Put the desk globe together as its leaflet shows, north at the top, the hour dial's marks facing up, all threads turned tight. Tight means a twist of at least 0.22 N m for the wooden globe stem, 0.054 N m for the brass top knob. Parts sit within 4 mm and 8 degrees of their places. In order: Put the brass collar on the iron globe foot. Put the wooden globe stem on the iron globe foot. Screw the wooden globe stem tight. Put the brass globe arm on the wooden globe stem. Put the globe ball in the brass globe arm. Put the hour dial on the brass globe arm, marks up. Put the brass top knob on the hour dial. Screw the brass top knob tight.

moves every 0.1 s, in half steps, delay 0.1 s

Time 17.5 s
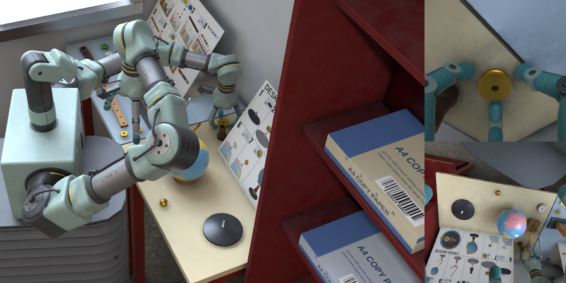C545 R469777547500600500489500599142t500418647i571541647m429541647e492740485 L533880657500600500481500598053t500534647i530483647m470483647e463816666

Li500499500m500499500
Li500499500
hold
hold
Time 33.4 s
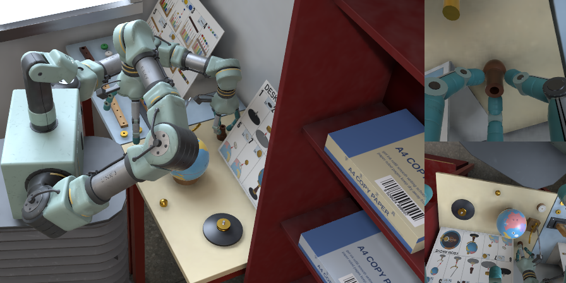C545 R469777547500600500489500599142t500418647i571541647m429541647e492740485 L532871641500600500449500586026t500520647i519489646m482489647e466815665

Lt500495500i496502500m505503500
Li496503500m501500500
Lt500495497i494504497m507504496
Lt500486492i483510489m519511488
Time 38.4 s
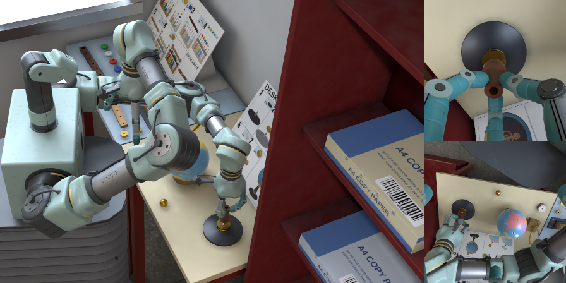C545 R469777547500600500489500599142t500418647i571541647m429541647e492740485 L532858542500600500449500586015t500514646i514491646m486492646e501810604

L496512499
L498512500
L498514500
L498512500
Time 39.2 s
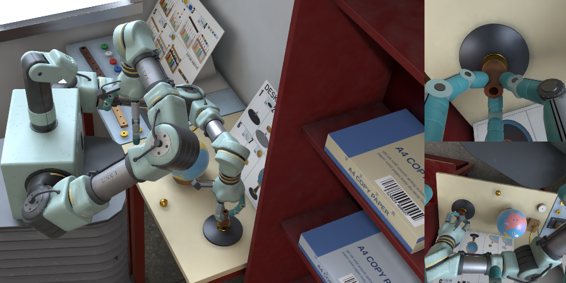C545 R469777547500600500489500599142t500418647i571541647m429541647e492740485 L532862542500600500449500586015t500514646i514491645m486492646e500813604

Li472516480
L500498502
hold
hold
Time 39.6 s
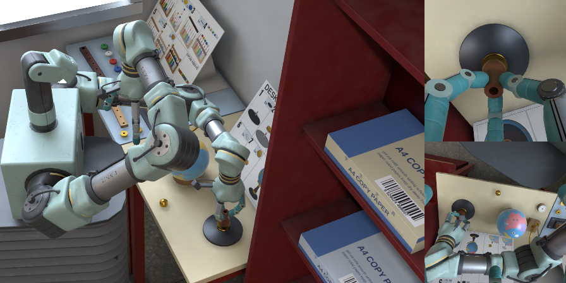C545 R469777547500600500489500599142t500418647i571541647m429541647e492740485 L532862542500600500449500586015t500514646i514491645m486492646e500813604

hold
Lt500481489i474514482m527514481
Lt500491495i487507493m513507493
Lt500501500i500500501m500500501
Lt500502500i501499500m499499500
Lt500503500i502499500m498499500
Lt500503500i502498499m497498499
Lt500510500i508495500m491495500
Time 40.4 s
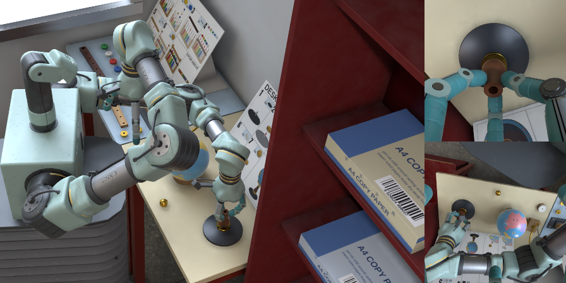C545 R469777547500600500489500599142t500418647i571541647m429541647e492740485 L532862542500600500449500586020t500517646i517490646m484491646e500813604

Lt500511500i511494500m491495500
Li509496500
Li503499500
hold
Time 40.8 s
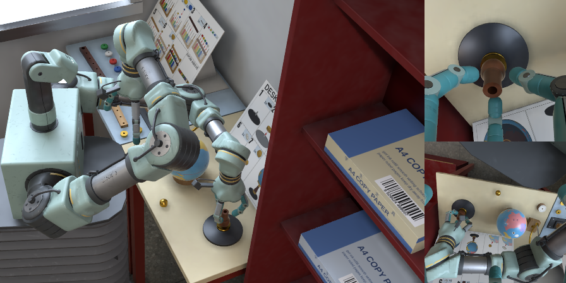C545 R469777547500600500489500599142t500418647i571541647m429541647e492740485 L532862542500600500449500586041t500528646i526484646m476486646e500813604

L498506500t500501501
L498520500
L498534500
L498538500
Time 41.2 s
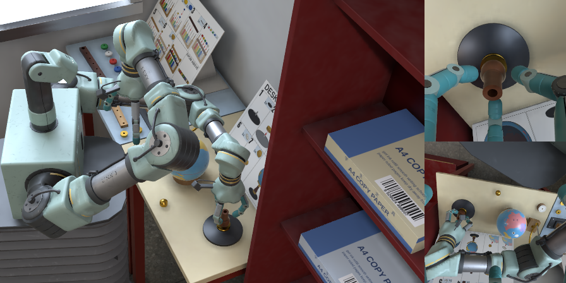C545 R469777547500600500489500599142t500418647i571541647m429541647e492740485 L532864542500600500449500586043t500529647i526485646m475486646e500814604

L498530500
L498516500
hold
Lt500497500m501500501
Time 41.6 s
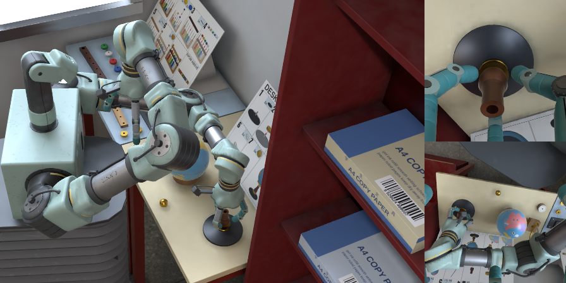C545 R469777547500600500489500599142t500418647i571541647m429541647e492740485 L532869542500600500449500586043t500529647i526485646m475486646e500817604

Lt500494500i497502501m504502501
Lt500494500m504502500
Lt500494500i496502501m505503500
Lt500494500i495503500m505503500
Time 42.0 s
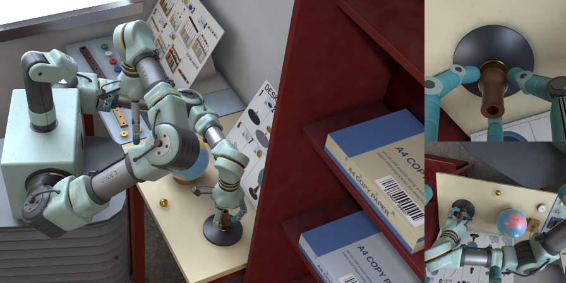C545 R469777547500600500489500599142t500418647i571541647m429541647e492740485 L532869542500600500449500586035t500524647i524486647m478487647e500818604

Lt500494500i495503500m505503500
Lt500497499i497502499m502502499
L498498500t500488495i485509493m514508493
Lt500480489i475515485m525514485
Lt500475485i469518479m530518479
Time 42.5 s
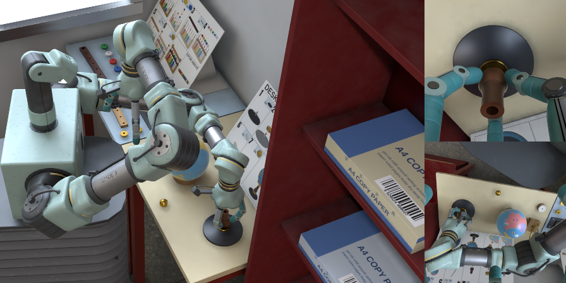C545 R469777547500600500489500599142t500418647i571541647m429541647e492740485 L532869542500600500449500586028t500520647i521488647m481489647e500818604

hold
hold
L498496500500546500500t500476487m529516480
L500498500500592500500
L500500500500630500500
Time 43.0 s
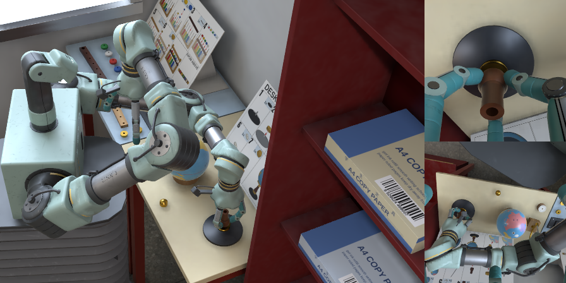C545 R469777547500600500489500599142t500418647i571541647m429541647e492740485 L532870542500600500452500588027t500519646i520488646m482490646e500817604

L500500498500640500500
L498500498500644500500
L498500500500644500500
L498500500500646500500
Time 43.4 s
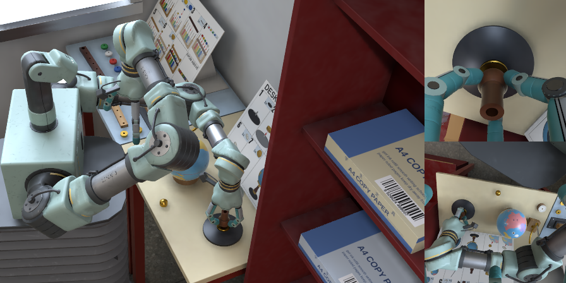C545 R469777547500600500489500599142t500418647i571541647m429541647e492740485 L533870542500600500525500597027t500519646i520488646m482490646e501811604

L498500500500646500500
L496500499500646500500
L496500499500646500500e503476494
L496500501500646500500
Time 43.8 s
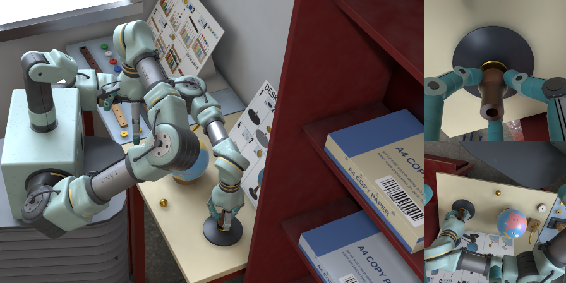C545 R469777547500600500489500599142t500418647i571541647m429541647e492740485 L533870542500600500589500546027t500519646i520488646m481490646e501805604

L496500501500646502500
L496500501500646500500i471518481m530515480
L496500501500644500500
L495500503500644500500
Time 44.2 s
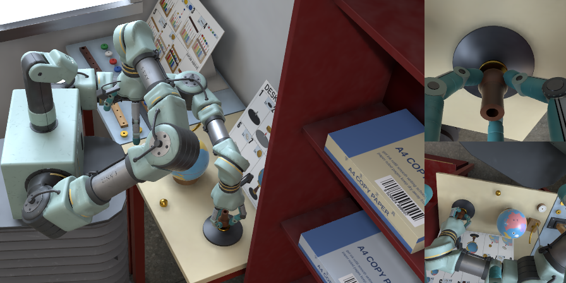C545 R469777547500600500489500599142t500418647i571541647m429541647e492740485 L532870541500600500594500466027t500519646i520488646m481490646e502801604

L497500504500644500500
L497500504500646500500
L497500506500646500500e501488496
L499500506500646500500
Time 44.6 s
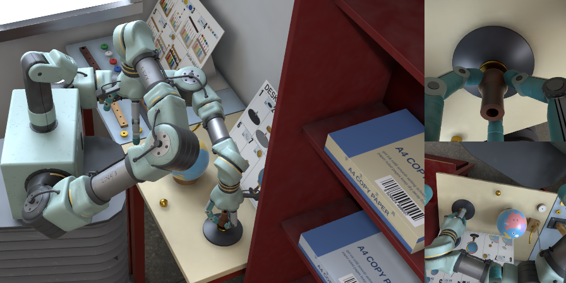C545 R469777547500600500489500599142t500418647i571541647m429541647e492740485 L532870541500600500538500408027t500519646i520488646m481490646e502796603

L499500506500646500500
L499500506500646500500
L499500506500646498500
L501500506500646498500
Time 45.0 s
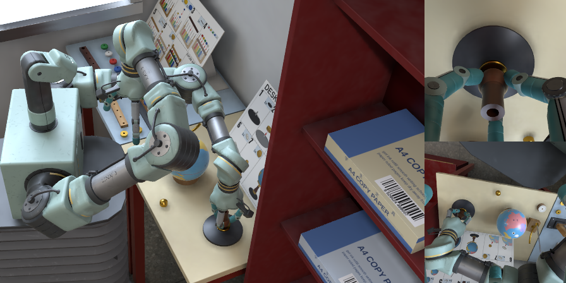C545 R469777547500600500489500599142t500418647i571541647m429541647e493740485 L532870541499600500457500410027t500519646i520488646m481490646e502793602

L501500504500644500500
L501498504500646500500
L501498504500638500500t500482491i478514487m524511486
L502498502500600500500t500494498i492505497m509504497
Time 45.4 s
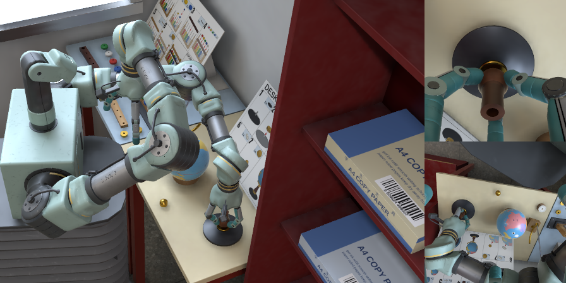C545 R469777547500600500489500599142t500418647i571541647m429541647e493740485 L531870542500600500405500470027t500519646i520488646m482490646e501790602

L502498502500554500500t500501500i500499500m499500500
Lt500502500i501499500m498499500
Lt500502500i502498500m497498500
Lt500503500i503498500m497498500
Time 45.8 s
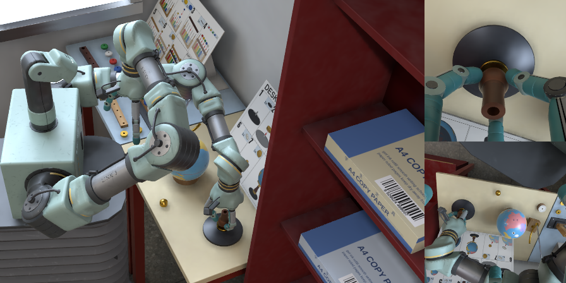C545 R469777547500600500489500599142t500418647i571541647m429541647e493740485 L532870542499600500401499514031t500522647i522487647m480490647e501788601

Lt500507499i505497500m495497500
Lt500507499i503498500m496497500
Lt500504500i501500500
hold
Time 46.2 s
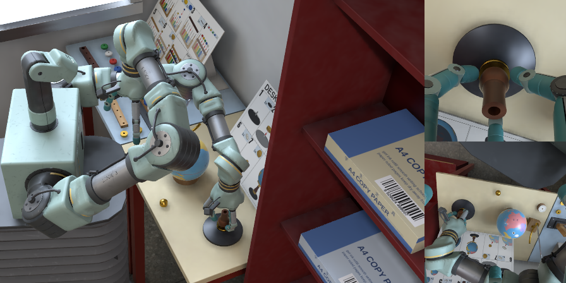C545 R469777547500600500489500599142t500418647i571541647m429541647e493740485 L532870542500600500401500514042t500529646i526485647m476487647e501788601

L496496499500494498500
L498496500500456498500
L498496500500414498500
L498496500500378500500
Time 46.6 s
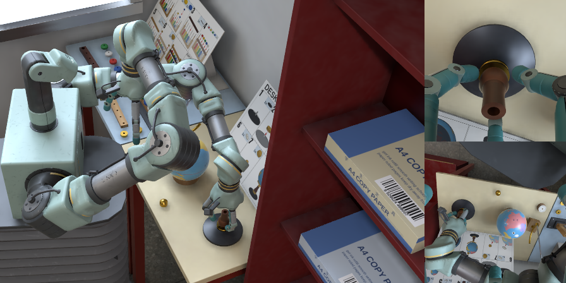C545 R469777547500600500489500599142t500418647i571541647m429541647e493740485 L532870542500600500400500508043t500530647i526486647m474485647e501788601

L496496497500366500500e501524504
L496496497500362500500
L498498498500360500500
L498496500500360500500
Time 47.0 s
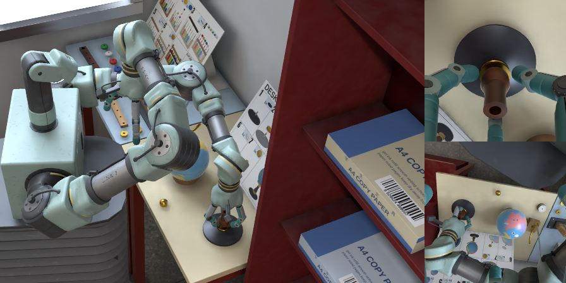C545 R469777547500600500489500599142t500418647i571541647m429541647e493740485 L532870542500600500419500441043t500530647i526486647m474485647e501791602

L498498500500360500500
L498498500500360498500
L498498500500360498500
L500496500500360498500
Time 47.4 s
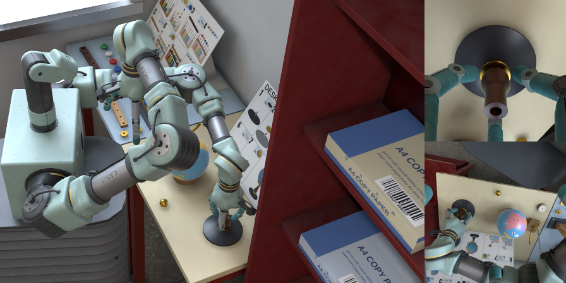C545 R469777547500600500489500599142t500418647i571541647m429541647e492740485 L532870542500600500486500401043t500530647i526486647m474485647e502794603

L500498500500360500500
L500498500500360500500
Re502502500 L498498500500360500500e500532502
L498498500500360500500
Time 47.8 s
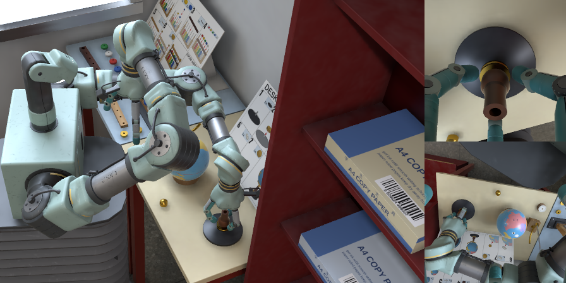C545 R469777547500600500489500599142t500418647i571541647m429541647e492740485 L532870542500600500561500421043t500530647i526486647m474485647e502797603

L498498502500360500500
L500498502500360500500
L500496502502360500500
L498498500502360500500
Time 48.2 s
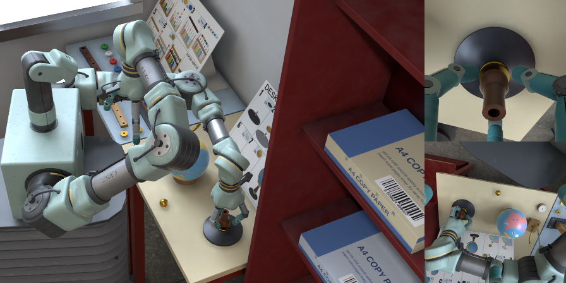C545 R469777547500600500489500599142t500418647i571541647m429541647e493740485 L533870542500600500599500489043t500530647i526486647m474485647e501802605

L498498500502360500500
L496498499500360500500
L496498501500360498500e496542501
L496496501500362498500
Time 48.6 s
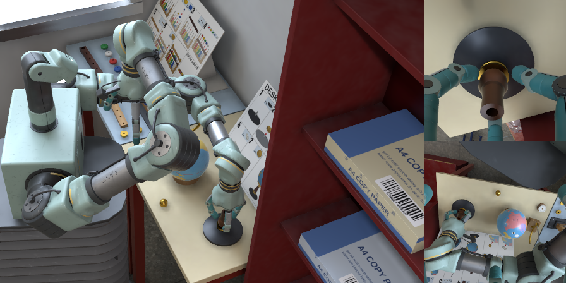C545 R469777547500600500489500599142t500418647i571541647m429541647e493740485 L533870542500600500577500563043t500530647i526486647m474485647e501806604

L496498501500362500500
L498498502500360500500
L498498502500360500500
L496498499500360500500
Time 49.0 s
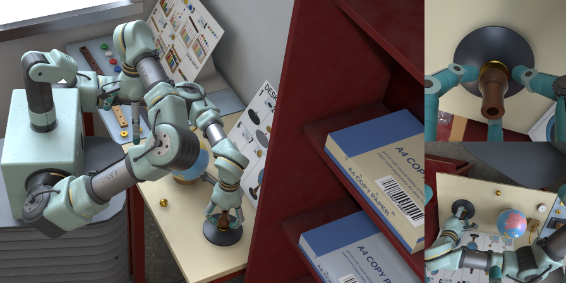C545 R469777547500600500489500599142t500418647i571541647m429541647e492740485 L532870542500600500509500600043t500530647i526486647m474485647e500813605

L496496499500368500500
L496498499500404500500
hold
hold
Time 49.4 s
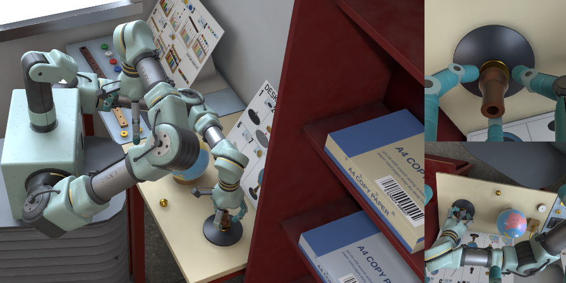C545 R469777547500600500489500599142t500418647i571541647m429541647e492740485 L532870542500600500439500579043t500530647i526486647m474485647e500818604

Lt500495500i496502500m504502500
hold
Lt500495500i495502500m504502500
Lt500495500i495502500m504503500
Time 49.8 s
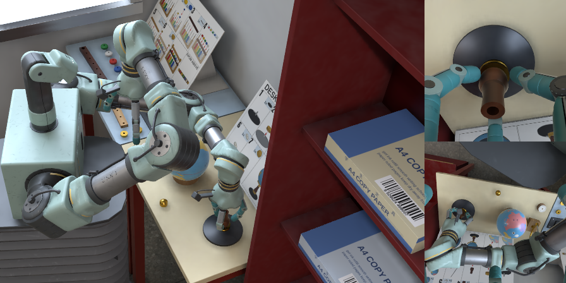C545 R469777547500600500489500599142t500418647i571541647m429541647e492740485 L532870542500600500433500574037t500526647i524487647m477487647e499818604

Lt500495500i499500500m504503500
Lt500495500m504503500
Lt500499499i497501499m502501499
Lt500490496i485509494m512507494
Lt500482490i475515486m522513486
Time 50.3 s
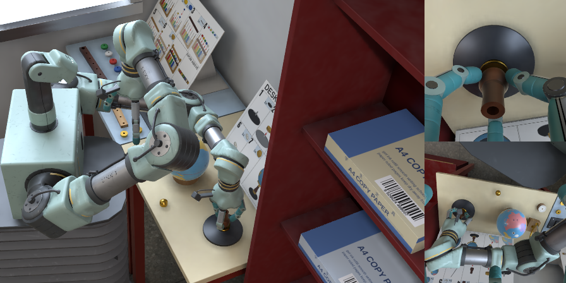C545 R469777547500600500489500599142t500418647i571541647m429541647e492740485 L532870542500600500433500574031t500522647i522487647m481489647e499818604

Lt500479489i472516483m525514484
hold
Lm525514485
Li472516483m526514484
Lt500479489
hold
Lt500478488i471516481m527515482
Li470517481m528515482
L498496500500522500500t500477488i469517480m528515481
L500498500500566500500
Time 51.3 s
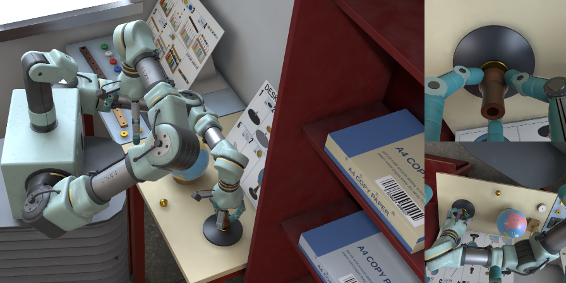C545 R469777547500600500489500599142t500418647i571541647m429541647e492740485 L532870542500600500433500575027t500520646i520489646m482490646e499819604

L500498500500606500500
L500500500500630500500
L500500500500638500500
L500500500500640500500
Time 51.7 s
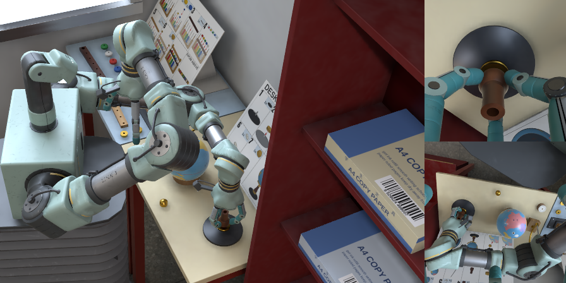C545 R469777547500600500489500599142t500418647i571541647m429541647e492740485 L532870542500600500484500599027t500520646i520488646m482490646e500815604

L500500500500640500500
L498500500500640500500
L498500500500640500500e502476498
L498500500500640500500
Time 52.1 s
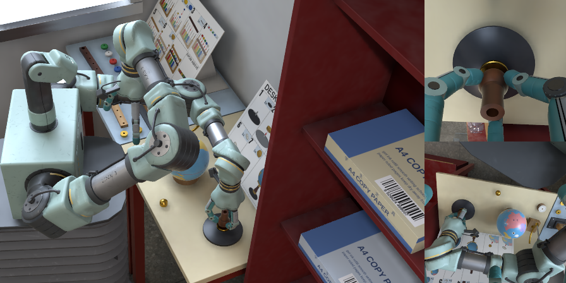C545 R469777547500600500489500599142t500418647i571541647m429541647e492740485 L533870542500600500560500580027t500519646i520488646m481490646e501808604

L498500500500640500500
L498500500500640500500
L496500501500640500500t500478488i471519480m530514481
L496500501500640500500
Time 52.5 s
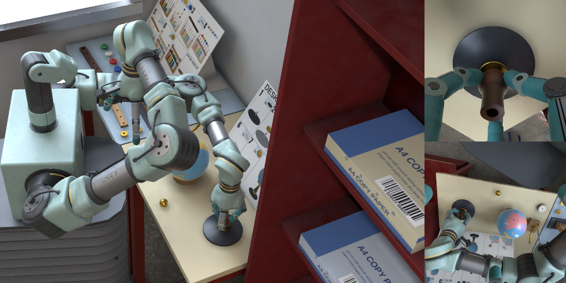C545 R469777547500600500489500599142t500418647i571541647m429541647e492740485 L533870541500600500599500513027t500519646i520487646m481490646e501804604

L496500501500640500500
L498500502500640500500
L497500504500640500500
L497500504500638500500
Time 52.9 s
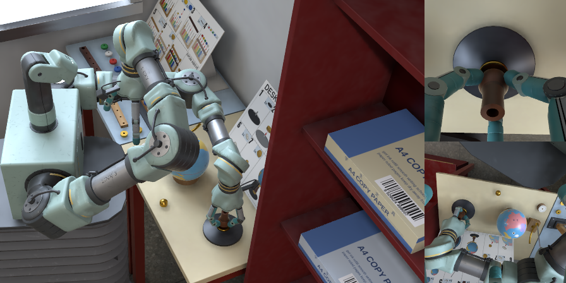C545 R469777547500600500489500599142t500418647i571541647m429541647e492740485 L532870541500600500579500438027t500520646i520488646m481490646e502799603

L497500504500638500500
L497500504500640500500
L497500504500640500500e501490496
L499500504500640500500
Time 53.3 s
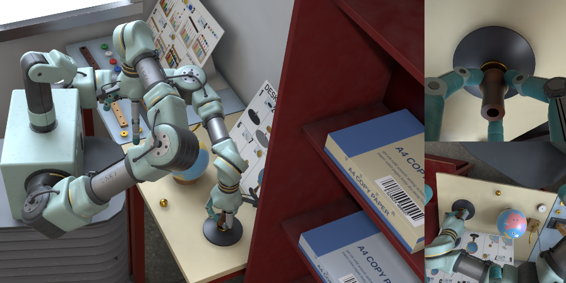C545 R469777547500600500489500599142t500418647i571541647m429541647e492740485 L532870541500600500511500401027t500520646i520488646m481490646e502795602

L499500504500640500500
L499500504500640500500
L499500504500640500500
L499500504500640500500
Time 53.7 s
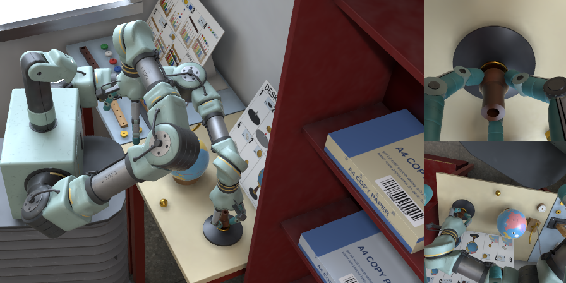C545 R469777547500600500489500599142t500418647i571541647m429541647e493740485 L532870541500600500437500423027t500520646i520488646m481490646e501792602

L501498504500640500500
L501498504500640500500
L501498504500616500500t500488495i484510492m516507492
L500498502500574500500t500499500i499500500m500500501
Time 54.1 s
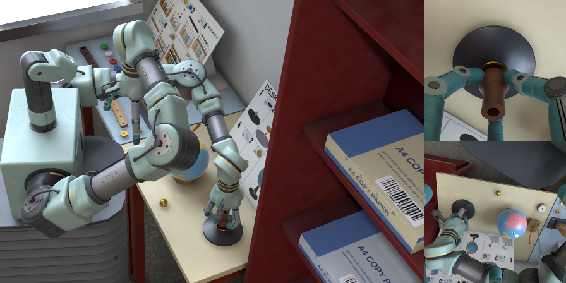C545 R469777547500600500489500599142t500418647i571541647m429541647e493740485 L532870542500600500400500491027t500520646i520489646m482490646e501789602

Lt500501500i501499500m499499500
Lt500502500i502498500m498498500
Lt500503499i502498499m497498499
Lt500506500i504497500m495497500
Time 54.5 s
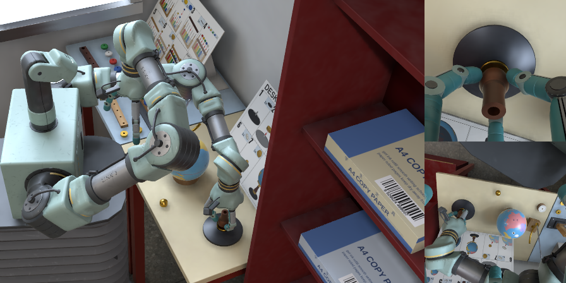C545 R469777547500600500489500599142t500418647i571541647m429541647e493740485 L532870542500600500401500514032t500523647i523487647m480489646e501788601

Lt500506500
Li502499500
Lm498499500
L498496500
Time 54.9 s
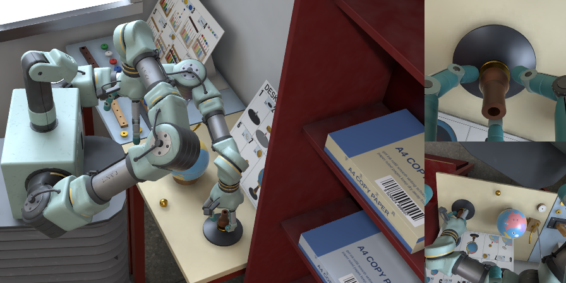C545 R469777547500600500489500599142t500418647i571541647m429541647e493740485 L532870542500600500401500514043t500530646i526485646m475486646e501788601

L498496500500476500500
L498496500500434500500
L498496500500394500500
L498496500500370500500e501520504
L498496500500362500500
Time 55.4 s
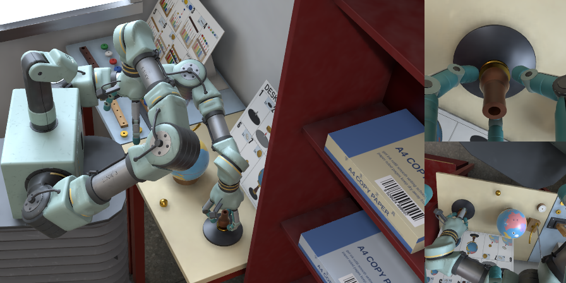C545 R469777547500600500489500599142t500418647i571541647m429541647e493740485 L532870542500600500401500485043t500530646i526485646m474486646e501789601

L496496497500360500500
L498496498502360498500
L498496498502360498500
L498498500502360500500
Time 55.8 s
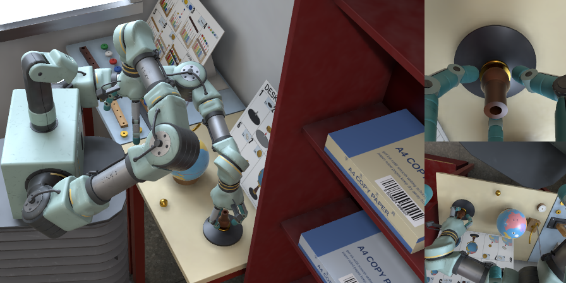C545 R469777547500600500489500599142t500418647i571541647m429541647e492740485 L532870542500600500441500419043t500530646i526485646m474486646e501792602

L498498500500360500500e501528504
L500498500500360500500
L500498500500358498500
L498498500500358498500
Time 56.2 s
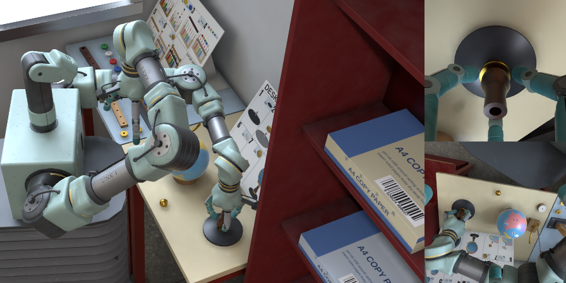C545 R469777547500600500489500599142t500418647i571541647m429541647e492740485 L532870541500600500516500401043t500530646i526485646m474486646e502795603

L498498500500360498500
L498498502500360500500
L500498502500360500500
L500498502500360500500
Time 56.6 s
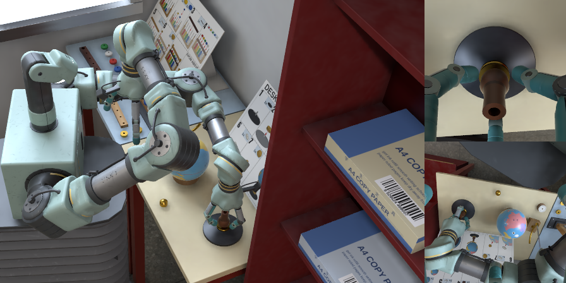C545 R469777547500600500489500599142t500418647i571541647m429541647e492740485 L532870541500600500582500443043t500530646i526485646m474486646e502799604

L498498502500360500500e500534500
L498498500500360500500
L498498502500360500500
L498498502502360500500
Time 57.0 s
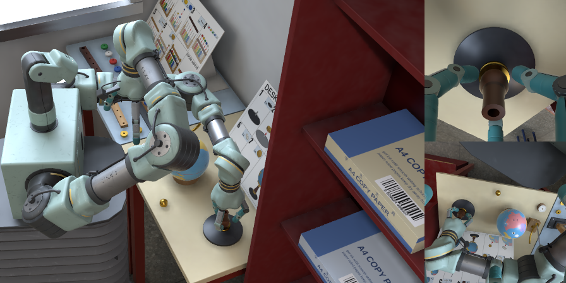C545 R469777547500600500489500599142t500418647i571541647m429541647e492740485 L533870542500600500598500520043t500530646i526485646m474486646e501803605

L498498502502360500500
L496496499502360500500
L496496499500360500500
L496498499500360498500e494544497
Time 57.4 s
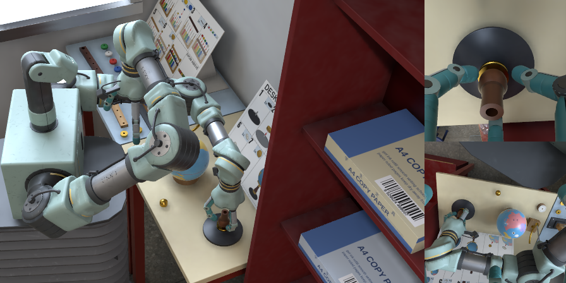C545 R469777547500600500489500599142t500418647i571541647m429541647e492740485 L533870542500600500554500584043t500530646i526485646m474486646e501808605

L496498501500360498500
L496498501500358500500
L496498501500358500500
L496498499500384500500
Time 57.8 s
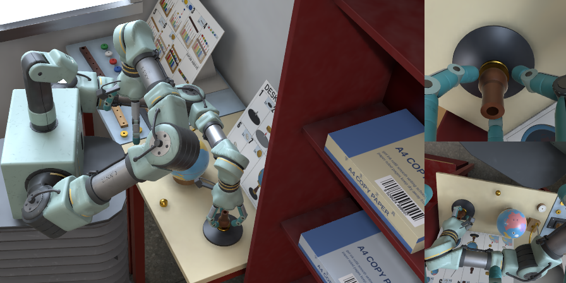C545 R469777547500600500489500599142t500418647i571541647m429541647e493740485 L532870542500600500477500597043t500530646i526485646m474486646e500814605

L498498500500426500500
hold
hold
Lt500495500i497502500m504501500
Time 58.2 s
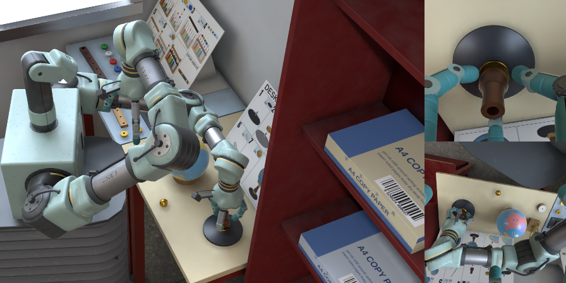C545 R469777547500600500489500599142t500418647i571541647m429541647e493740485 L532870542500600500432500573043t500530646i526485646m474486646e499818604

hold
Lt500495500i497502500
Lt500495500i497502500m503502500
Lt500495500i496502500m503502500
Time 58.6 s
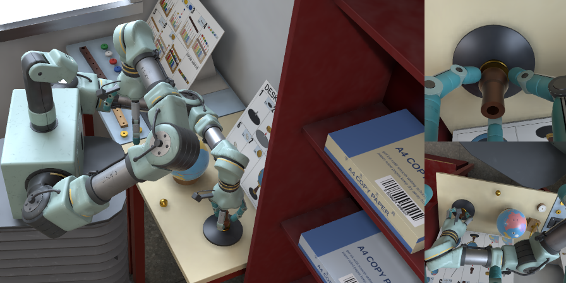C545 R469777547500600500489500599142t500418647i571541647m429541647e493740485 L532870542500600500431500573036t500525646i523487646m478487646e499818604

Lt500495500i501500500
Lt500501500m503502501
Lt500501500m503502501
L498498500m501501500
Lt500491497i490505497m508505496
